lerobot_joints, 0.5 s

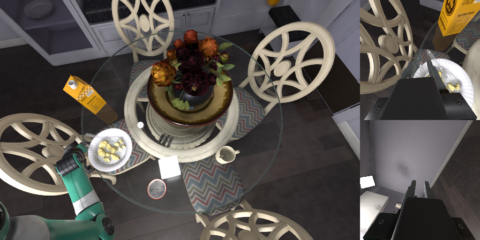R joints -27 -35 39 -127 92 78, -364 -171 141, -90 43 0, 12 24 -96, 22. L joints 78 -23 112 -7 -51 14, 41 495 125, 4 62 -79, 100 -3 2, 38. Torso joints 490. Base. Head 42 69. Camera 242 37 861, 27 24 -93, 67 -74 0
{"right_j1.pos": -27.4, "right_j2.pos": -35.0, "right_j3.pos": 39.1, "right_j4.pos": -127.3, "right_j5.pos": 92.2, "right_j6.pos": 77.6, "right_grip.pos": 28, "left_j1.pos": 77.6, "left_j2.pos": -22.6, "left_j3.pos": 111.6, "left_j4.pos": -7.2, "left_j5.pos": -51.5, "left_j6.pos": 13.5, "left_grip.pos": 48, "t1.pos": 490.2, "forward.pos": 0.0, "left.pos": 0.0, "turn_left.pos": 0.0, "pan.pos": 41.9, "tilt.pos": 68.8}

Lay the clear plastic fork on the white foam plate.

{"right_j1.pos": -27.4, "right_j2.pos": -35.0, "right_j3.pos": 39.1, "right_j4.pos": -127.2, "right_j5.pos": 92.2, "right_j6.pos": 77.7, "right_grip.pos": 28, "left_j1.pos": 77.6, "left_j2.pos": -28.9, "left_j3.pos": 123.1, "left_j4.pos": -7.2, "left_j5.pos": -50.7, "left_j6.pos": 13.5, "left_grip.pos": 51, "t1.pos": 490.2, "forward.pos": -0.2, "left.pos": 0.1, "turn_left.pos": 0.0, "pan.pos": 42.0, "tilt.pos": 68.8}
